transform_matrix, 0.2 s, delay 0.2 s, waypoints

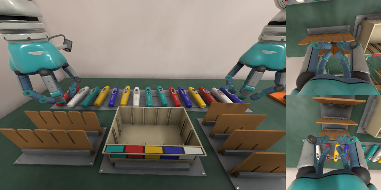R 405 -278 142, -1 0 -100, 69 73 -1, 29, tips 0 -23 122, 20 0 122, 0 20 122, -20 0 122. L 375 206 147, 1 0 -100, 63 -77 0, 23, tips 0 21 121, 15 0 120, 0 -15 120, -15 0 120. Base. Head 0 34. Camera 166 0 295, 83 0 -56, 0 -100 0
right matrix: -0.727 0.686 -0.011 0.405 0.686 0.728 0.000 -0.278 0.008 -0.007 -1.000 0.142; gripper: 0.029; thumb: 0.000 -0.023 0.122; index: 0.020 0.000 0.122; middle: 0.000 0.020 0.122; ring: -0.020 0.000 0.122
left matrix: 0.774 0.633 0.005 0.375 0.633 -0.774 0.002 0.206 0.005 0.002 -1.000 0.147; gripper: 0.023; thumb: 0.000 0.021 0.121; index: 0.015 0.000 0.120; middle: 0.000 -0.015 0.120; ring: -0.015 0.000 0.120
base: 0.000 0.000 0.000
head: 0.001 0.590

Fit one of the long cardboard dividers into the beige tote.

right matrix: -0.701 0.713 -0.003 0.412 0.713 0.701 0.001 -0.270 0.002 -0.001 -1.000 0.133; gripper: 0.032; thumb: 0.000 -0.024 0.123; index: 0.023 0.000 0.123; middle: 0.000 0.023 0.123; ring: -0.023 0.000 0.123
left matrix: 0.729 0.684 0.002 0.377 0.684 -0.729 0.008 0.231 0.007 -0.004 -1.000 0.130; gripper: 0.032; thumb: 0.000 0.023 0.123; index: 0.022 0.000 0.123; middle: 0.000 -0.022 0.123; ring: -0.022 0.000 0.123
head: -0.005 0.591
